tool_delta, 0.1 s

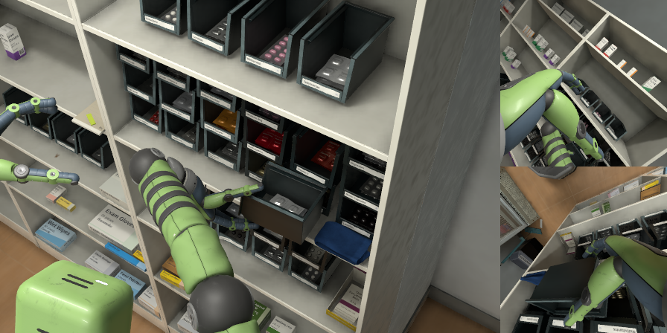R -28 1030 832, 99 11 3, -11 99 8, 118, tips 15 -28 141, 23 110 144, 6 110 144. L -304 622 632, 90 12 42, 39 20 -90, 118, tips 15 27 141, 23 -110 144, 6 -110 144. Camera 1086, -3 74 68, 100 4 0

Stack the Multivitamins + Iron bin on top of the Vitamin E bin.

R500500500500500500492t500508502i500492500m500492500 L500500500500500500500
